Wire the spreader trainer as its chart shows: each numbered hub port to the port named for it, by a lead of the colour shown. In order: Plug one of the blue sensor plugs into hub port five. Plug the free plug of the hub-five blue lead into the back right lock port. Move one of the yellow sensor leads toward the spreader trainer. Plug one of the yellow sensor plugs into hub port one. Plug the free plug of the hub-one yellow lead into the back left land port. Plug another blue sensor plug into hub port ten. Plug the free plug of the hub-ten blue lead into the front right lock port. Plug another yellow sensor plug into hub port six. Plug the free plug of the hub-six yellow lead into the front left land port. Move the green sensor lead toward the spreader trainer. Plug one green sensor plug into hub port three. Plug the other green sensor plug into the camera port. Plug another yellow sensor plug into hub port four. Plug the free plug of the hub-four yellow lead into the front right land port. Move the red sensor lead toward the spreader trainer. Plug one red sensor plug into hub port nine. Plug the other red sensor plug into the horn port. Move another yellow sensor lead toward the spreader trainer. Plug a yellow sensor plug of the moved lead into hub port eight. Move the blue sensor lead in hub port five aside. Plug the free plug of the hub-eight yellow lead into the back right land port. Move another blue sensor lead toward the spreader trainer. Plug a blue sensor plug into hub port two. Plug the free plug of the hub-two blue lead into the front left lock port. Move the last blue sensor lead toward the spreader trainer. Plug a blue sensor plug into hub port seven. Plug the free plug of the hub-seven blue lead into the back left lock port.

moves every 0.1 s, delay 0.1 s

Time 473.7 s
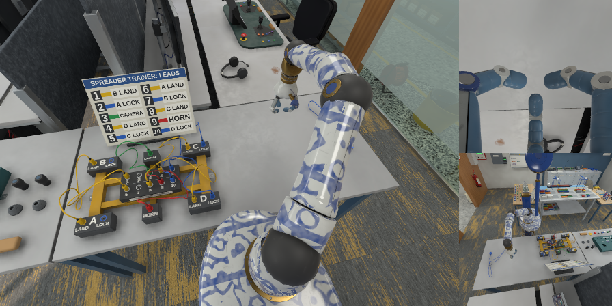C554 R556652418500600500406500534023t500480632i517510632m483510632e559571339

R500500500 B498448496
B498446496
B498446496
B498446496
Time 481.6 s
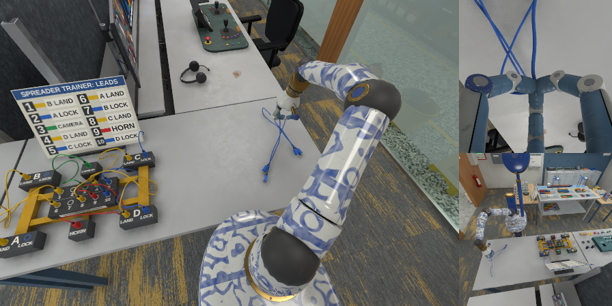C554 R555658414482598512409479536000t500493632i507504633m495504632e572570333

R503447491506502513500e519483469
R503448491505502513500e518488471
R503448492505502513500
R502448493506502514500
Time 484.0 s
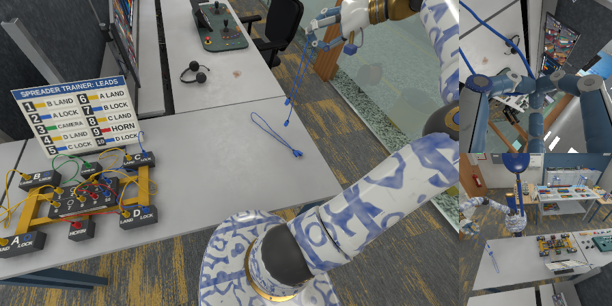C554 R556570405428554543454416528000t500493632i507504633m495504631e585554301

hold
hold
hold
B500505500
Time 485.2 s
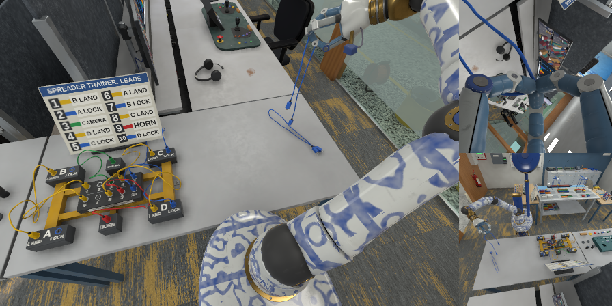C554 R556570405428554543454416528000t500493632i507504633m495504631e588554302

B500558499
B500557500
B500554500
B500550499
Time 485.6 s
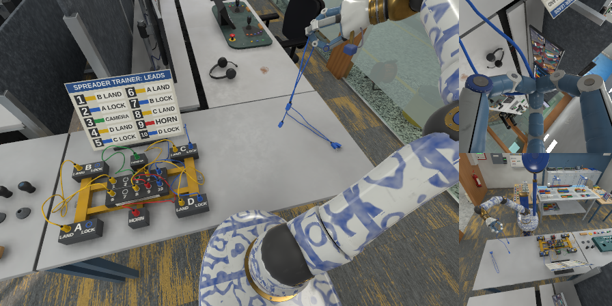C554 R556570405428554543453416528000t500493632i507504633m495504631e589554302

B500546499
B500540500
B500532500
B500523500
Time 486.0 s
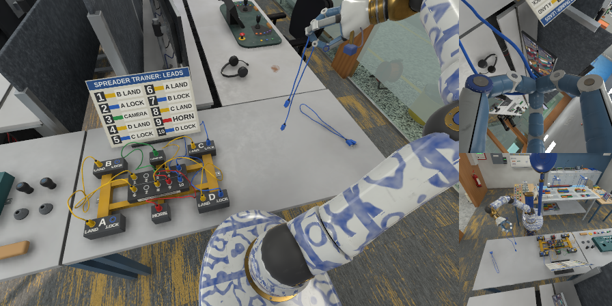C554 R556570405428554543453416528000t500493632i507504633m495504631e588554301

B500515500
hold
hold
R502500500
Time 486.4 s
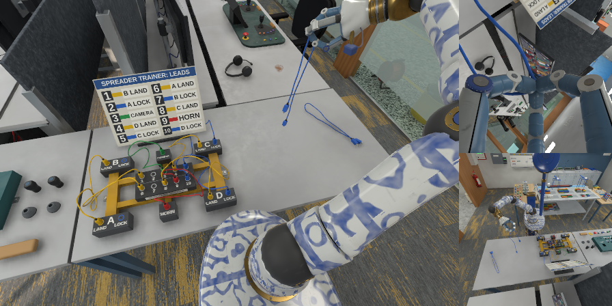C554 R556570405428554543453416528000t500493632i507504633m495504631e586554301

hold
hold
hold
hold
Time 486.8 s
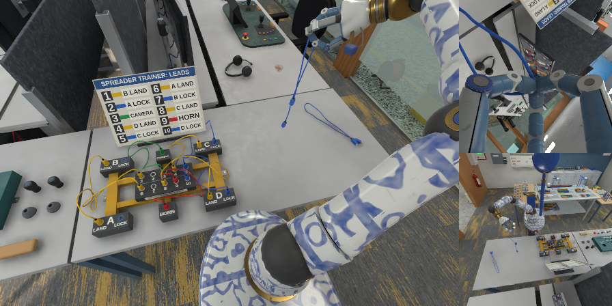C554 R556570405428554543454416528000t500493632i507504633m495504631e585554301

hold
hold
hold
R501500499
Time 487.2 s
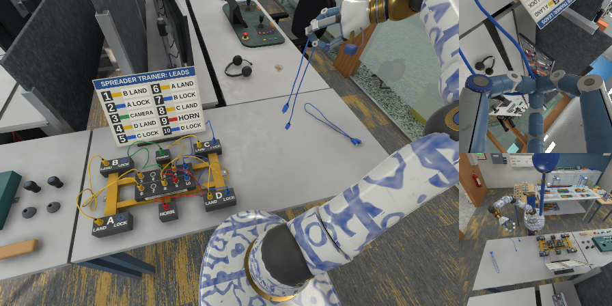C554 R556570405428554543454416528000t500493632i507504633m495504631e585554301

R501501498499500498500
R503502497498500497500
R504504495497500496500
R505505493497500494500
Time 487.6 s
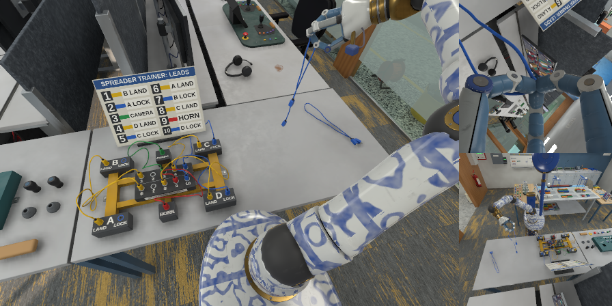C554 R558571404429557542451418530000t500493632i507504633m495504631e585554301

R506506491496500492500
R508508489494500491500
R510510488493500489500
R511511486493500487500
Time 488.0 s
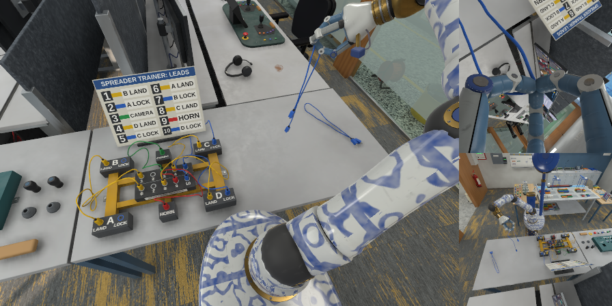C554 R561574400437568538442426535000t500493632i507504633m495504631e583551300

R512512484492500486500
R514514483491500485500
R515515482490500484500
R514515482490500483500
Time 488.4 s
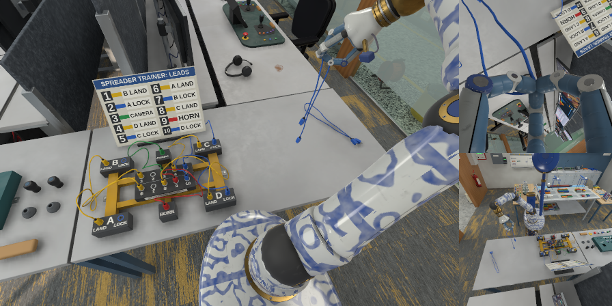C554 R567580392453583529429445543000t500493632i507504633m495503631e578547298

R514516482490499483500
R513519482490499484500
R513521483490500484500
R512525484491499485500
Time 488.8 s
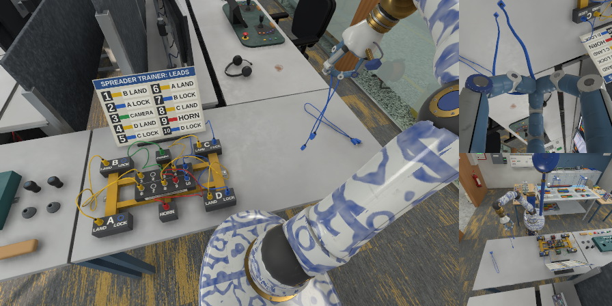C554 R574588384474595515418470549000t500493632i507504633m495503632e573543297

R510528487493498487500
R507532489494498489500
R503535491494498491500e498498499
R497537493496497492500e499500501
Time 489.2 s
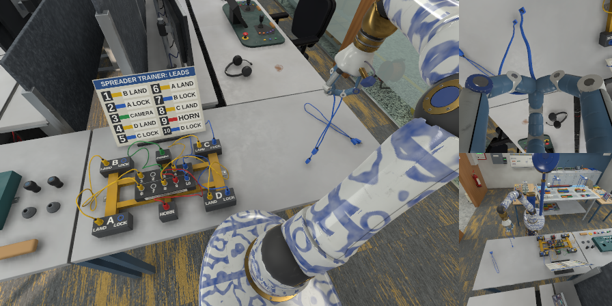C554 R578602378491599505413490549000t500493632i507504633m495503632e569540296

R492538496497497493500
R486540499498496495500
R481541501499496497500
R477542503499496499500
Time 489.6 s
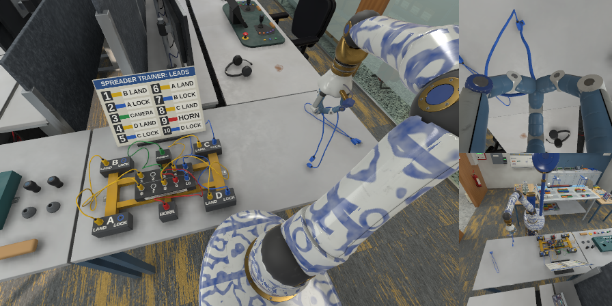C554 R575619377500600500410500544000t500493632i507504633m495503632e569540297

R471541505500495500500
R467539506500495500500
R464538507501496500500e502509519
R463538507501496500500
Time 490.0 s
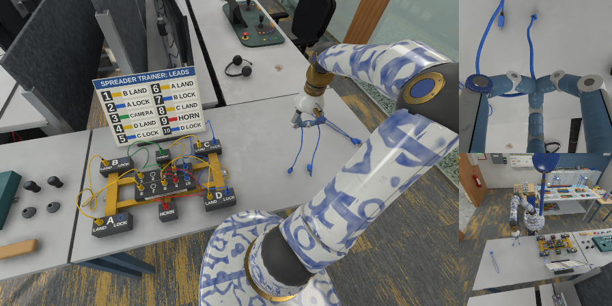C554 R562636379500600499407501538000t500493632i507504633m495503632e569543304

R462538507500495500500
R462538507500495500500
R464538507501496500500
R466537506501496500500
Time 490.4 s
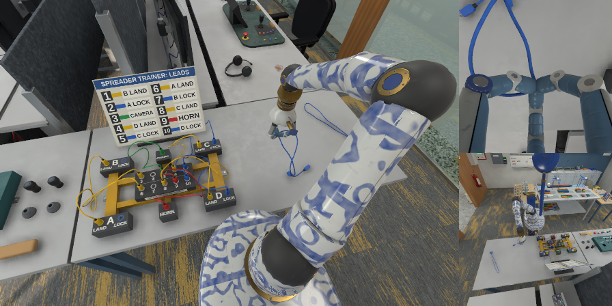C554 R546654382500600499405501531000t500492633i507504633m495504632e568549315

R467537506501495500500
R470535506501496500500e492520526
R472534505501497501500
R475531505501497501500
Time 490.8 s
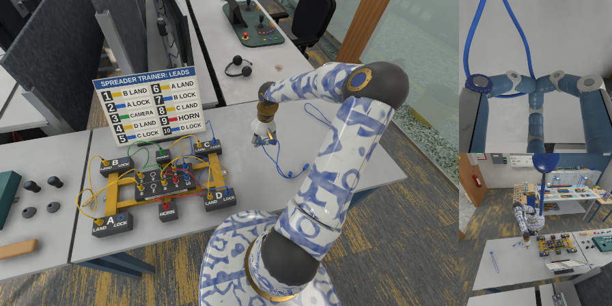C554 R532669385500600500403501525000t500492633i506504633m495504632e564557327

R478526505501497500500
R483521504500497500500
R486518503
R489515502501499500500
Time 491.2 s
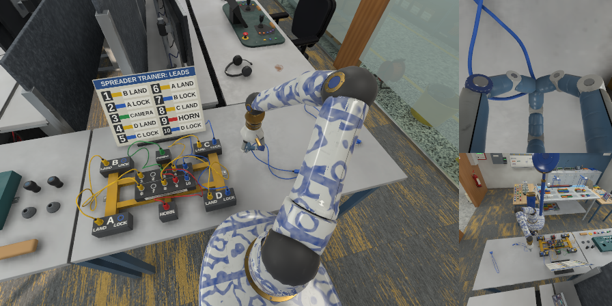C554 R523681387500600499402500521000t500492633i506504633m495504632e559565336

R490511502501499500500
R494507501500499500500
R496504501500499500500
hold
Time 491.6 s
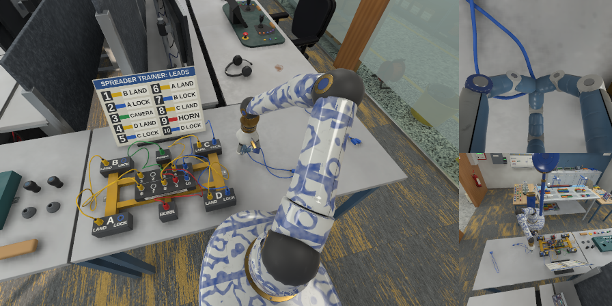C554 R520685388500600500402500519000t500492633i507504633m495504632e556568340

hold
hold
Rt500507497i490494493m509494495
Rt500493507i505503507m496501507
Rt500463518i533519518m465519520
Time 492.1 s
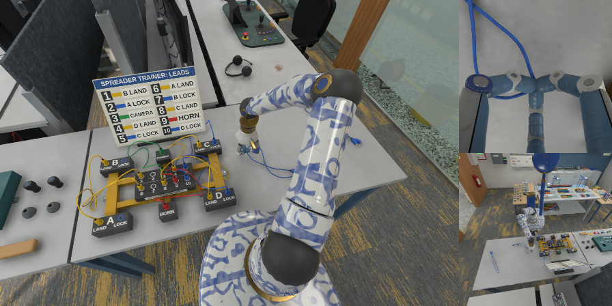C554 R519685388500600500402500519000t500492634i507504634m495504633e556568340

Rt500444515i551530515m442533515
Rt500440506i551530507m450529508
Rt500465498i537521497m464521496
Rt500480495i520511495m482510495
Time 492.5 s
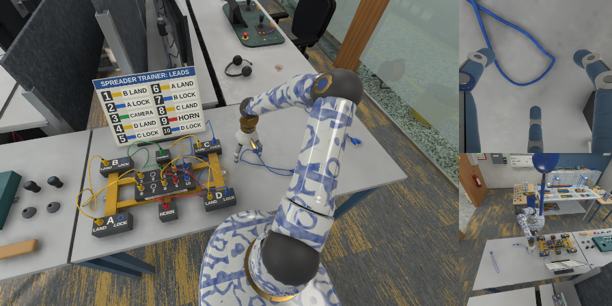C554 R519685388500600500402500519119t500431651i557533651m442534651e556568340

hold
hold
Rm499501499
Rt500501500i499500500m501500500
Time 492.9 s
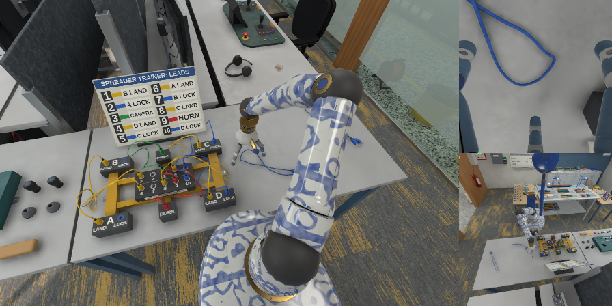C554 R519685388500600500402500519142t500419647i570541647m429541647e556568340

R500490500t500512500i495497500m506497500
R500476500t500513500i490494500m510494500
R502462498500499499500t500510499i491495499m509495499
R504454496501498497500t500506499i491495499m509495499e502474479
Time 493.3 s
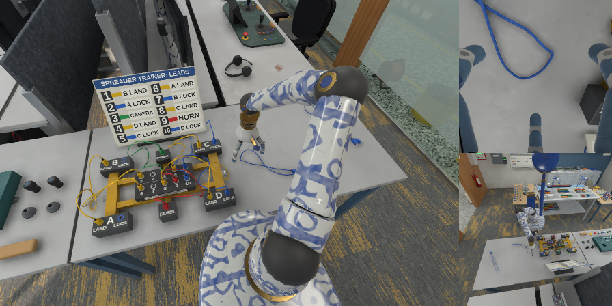C554 R519678388500600500402500519127t500430647i563536647m437536647e556566338

R509457490501496493500t500505500i491495500m509495500
R516465483502494488500t500505500i489494500m510494500
R520477480502492485500t500506500i489494500m510494500
R521486479501491483500t500507500i490494500m510494500
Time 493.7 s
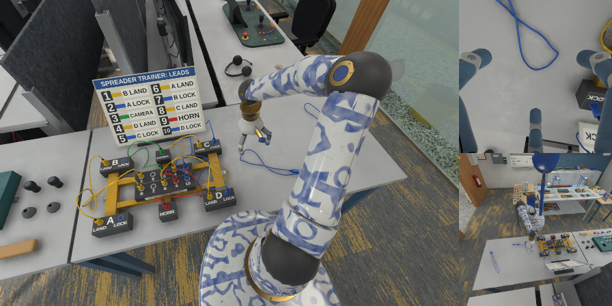C554 R525662383513599504402512512105t500437646i551530647m449530647e554553328

R521492479501492483500t500507500i490494500m510494500
R521493479501492483500t500508500i490494500m510494500
R522493478500492482500t500508500i490494500m510494500
R521494478500492482500t500509500i490494500m510494500
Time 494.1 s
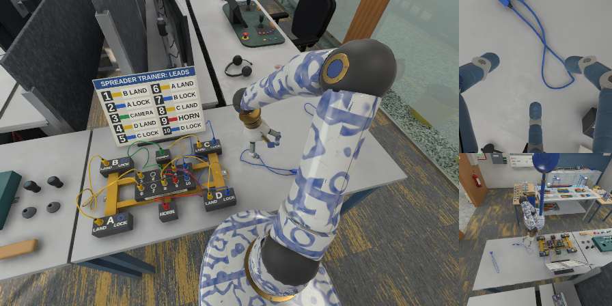C554 R534658374536593509407536501081t500446646i539523647m460523647e547545321

R521494479500492483500t500509500i490494500m511494500
R522494478499493482500t500512500i490494500m511494500
R520494480498493483500t500512500i489494500m511494500e492498499
R518495482498494484500t500512500i489494500m511494500
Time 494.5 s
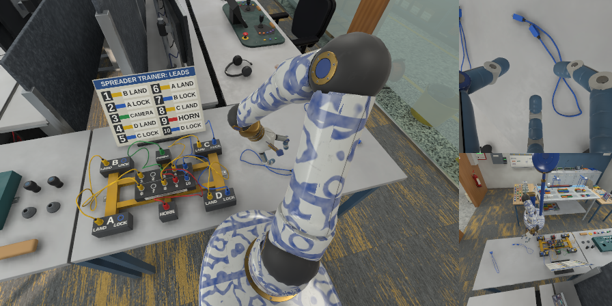C554 R544655364557581513419558490053t500459647i527516647m473516647e541541317

R515496485499496487500t500512500i495497500m505497500
R510497489499497491500t500512500i495497500m505497500
R506498494499498495500t500512500
Rt500502499i494497498m506496498
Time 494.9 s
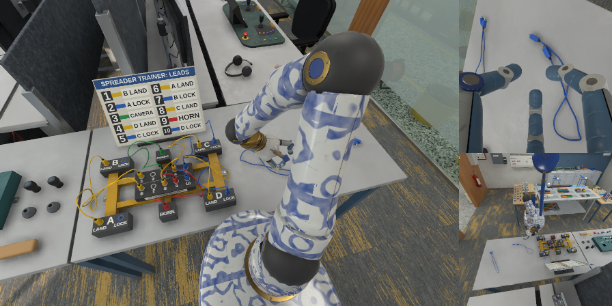C554 R550653359568572516430570484031t500474647i519511647m481511647e539540316

R501500500500500499500t500499500i499499500m501499500
R500500500t500502500i498499499m502499499
Rt500509498i493496497m508496497
R506502502500499500500t500514495i485492492m515492492
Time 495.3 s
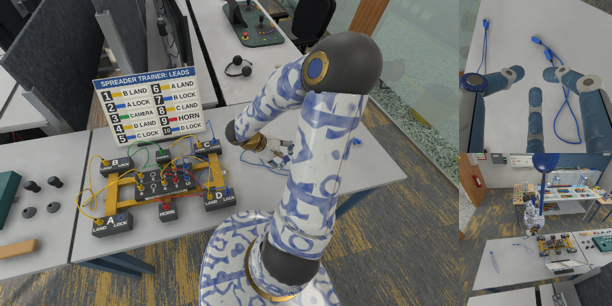C554 R551653358569571516431571484023t500478646i516509646m484509646e539540317

R515505505500498500500t500501501i502501501m497501501
R525508508500496500500
R532510511500495500500t500494503
R533510512500494500500
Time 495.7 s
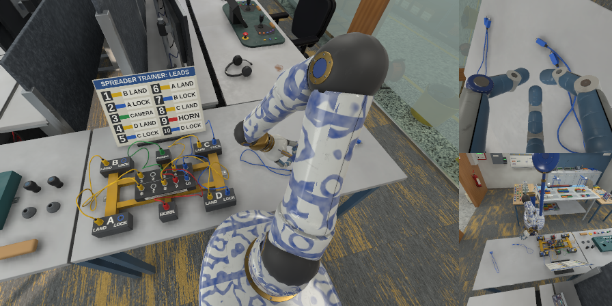C554 R558655361568571519432571481018t500482646i514508645m485508646e541541317

R532509512500494500500i502501501
R527508509501495500500e516504501
R520506507501496500500e514504501
R512503504
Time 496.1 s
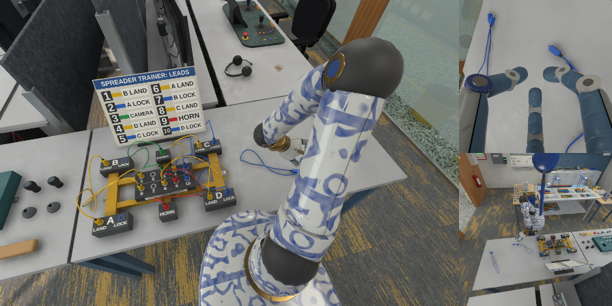C554 R571659366567571524433571476023t500480647i517510647m483509646e547543318

hold
hold
hold
hold
B500502500
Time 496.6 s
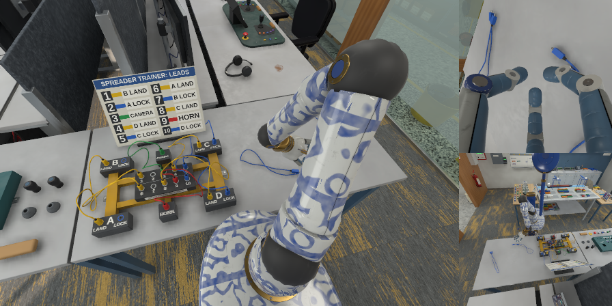C554 R573660367566571525434571475023t500480647i517510647m483509646e549544318

B500510500
B500521500
B500532500
B499538500
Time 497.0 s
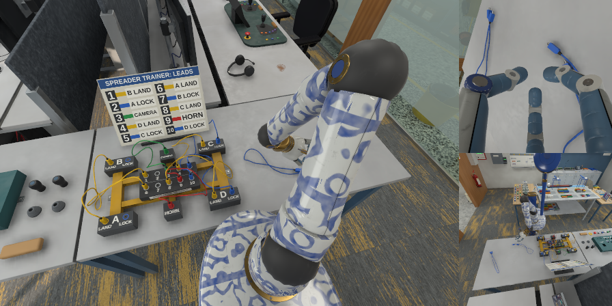C554 R573660366566571525434571475023t500480647i517510647m483509646e551544319

B499539500
B500533500
B500522500
B500510500
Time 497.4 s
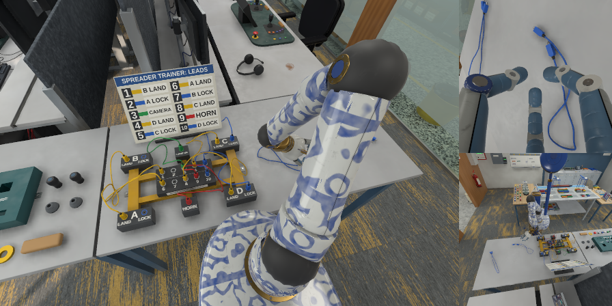C554 R573660367566570525434571475023t500480647i517510647m483509646e551543319

hold
hold
hold
R500500500
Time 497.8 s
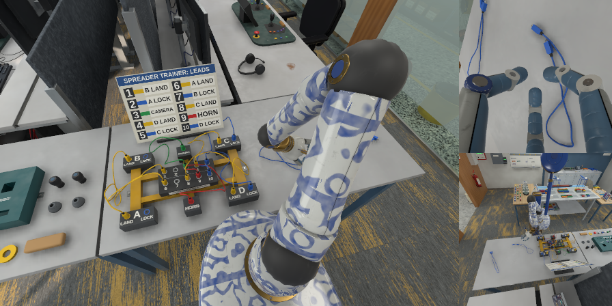C554 R573660366566571525434571475023t500480647i517510647m483509646e549544318

hold
hold
hold
R513500501
R526500502
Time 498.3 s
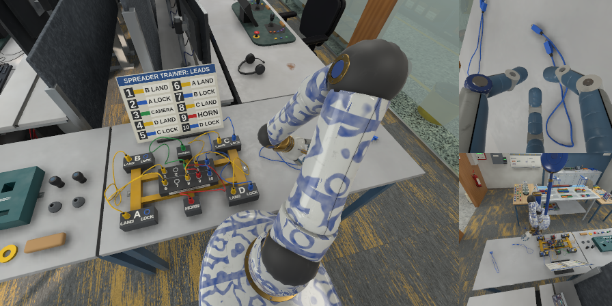C554 R573660367566571525434571475023t500480647i517510647m483509646e549544318

R538501503500499500500
R543505504
R541517504
R534529504500499500500e528523515
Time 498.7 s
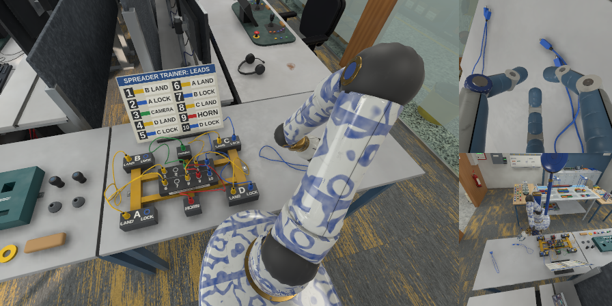C554 R588661368566571525434571475023t500480647i517510647m483509646e555544317

R523538505e528530521
R513541504e523534524
R507535502
R504526501
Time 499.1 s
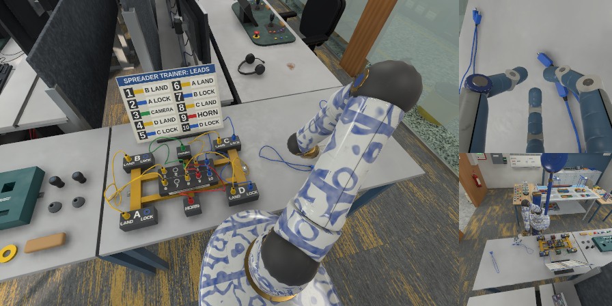C554 R598676370566571525434571474023t500480647i517510647m483509646e566556325

R502514501
hold
hold
hold
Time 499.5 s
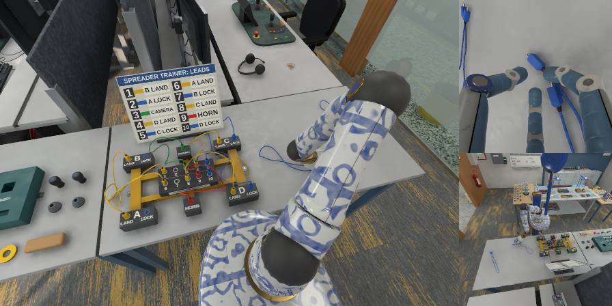C554 R600683370566571525434571474023t500480647i517510647m483509646e569562329

hold
R507503502
R515507505
R517509505
R513509504
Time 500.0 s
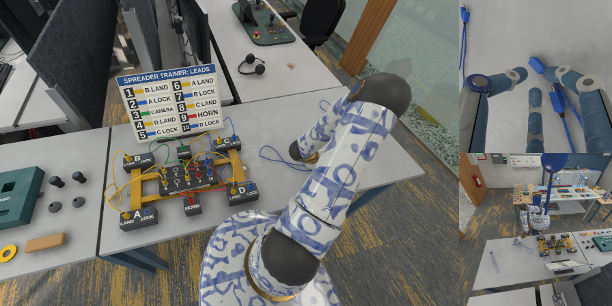C554 R603684371566571525434571474023t500480647i517510647m483509646e570564329

R509509504
R506510502
R504510501
R502508501
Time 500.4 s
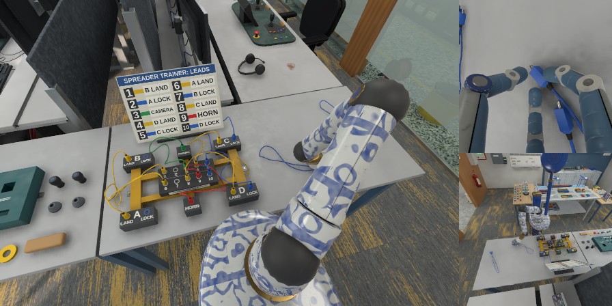C554 R607689373566571525434571474023t500480647i517510647m483509646e573568331

R501505500m500501500
Ri501503501
Ri501505501m499504501
Rm499505502
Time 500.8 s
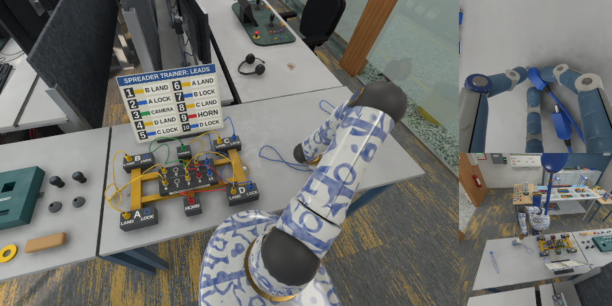C554 R608690373566571526434571474021t500480647i516506645m483507645e574569332

Rt500503500i498503502m501503502
Rt500505500i497501501m503501501
Rt500505500i496501501m504501501
Rt500505500i495500501m505501501
Rt500505500i496501501m504501501
Rt500505500i500503501m500503501
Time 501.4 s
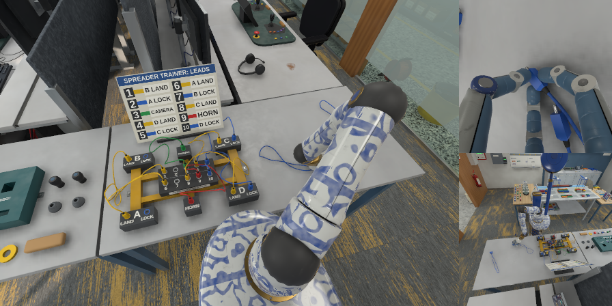C554 R608690373566571526434571474012t500486647i513504646m486505646e574569331

Ri501504500
Rt500504498i492499497m507499497
Rt500508495i486495494m513495494
Rt500511494i482493491m517493491
R500500500t500510494
R500493500i484494491
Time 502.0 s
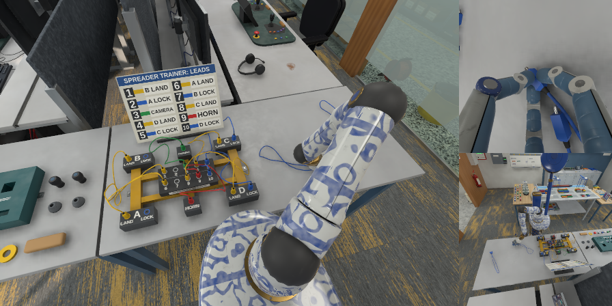C554 R608690373566570526434571474007t500490646i511504646m488504646e574570331

R500485501
R500480500t500506497i483494491m517494491e497484490
R499479500
R500481500i483494490
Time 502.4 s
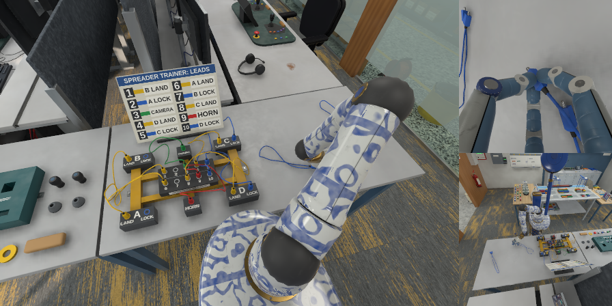C554 R608684373566571526434571474005t500493644i511504646m488504646e572565329

R500483501
R500490500
R500496500m518495490
hold
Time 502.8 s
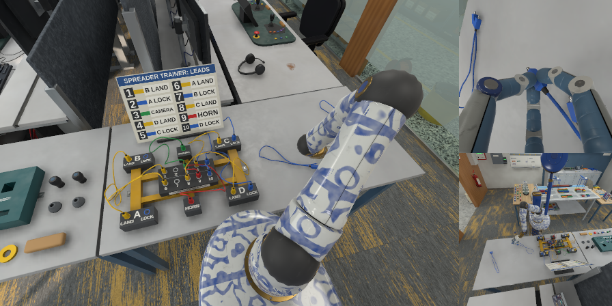C554 R608678373566571526434571474005t500493644i511504646m488504646e570560326

hold
R491490499502503503500
R482478498504505506500t500505498i483495491m518496491
R475467498504507509500
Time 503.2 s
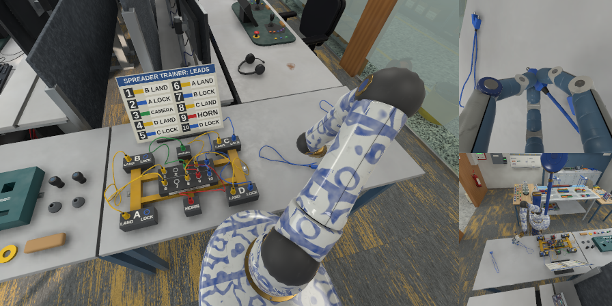C554 R605676373564572525431569478005t500493644i511504646m488504646e569558324

R470462498503509511500
R467459498501512512500i482495490e476469471
R465460498499513513500m518495490
R462463498497513513500i482496490
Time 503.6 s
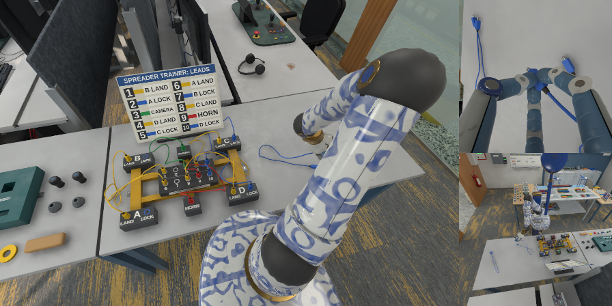C554 R592659371556580519419558491005t500493645i511504646m488505646e560544314

R457467499497514512500t500504498
R454473498498514510500
R452477497499514509500m518496490
R450482496500514508500
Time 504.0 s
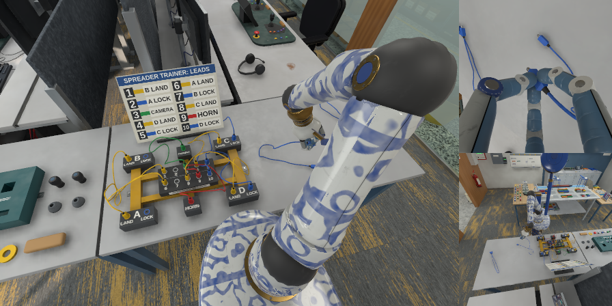C554 R574646370546589508411545507005t500493645i511504646m488505646e551537306

R448487496501514509500i481496490
R448491496502514510500t500503498
R447494496504513509500e491497497
R446496495506512507500m519496490e489497498
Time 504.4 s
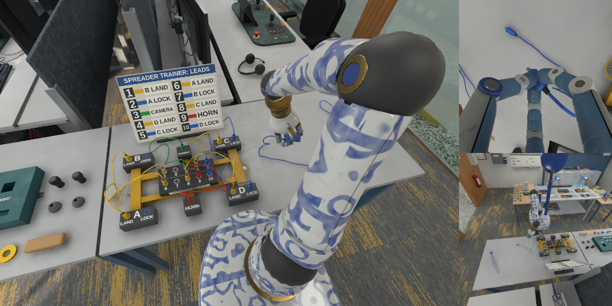C554 R551641368535593503410533527005t500493644i511504646m488505646e545535304

R447497495507512505500t500503499
R446498495508513504500
R446498495508512504500i481496489
R447498495509511504500
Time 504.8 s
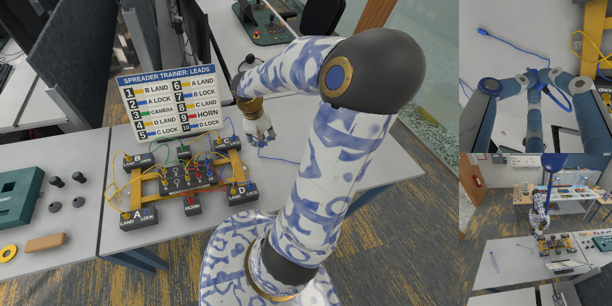C554 R528641367531595508415524546005t500493645i511504646m488505646e539533303

R448498495510511504500t500502499
R447498495509512505500i480496489
R447498495509512506500
R448498495509511506500e487503506
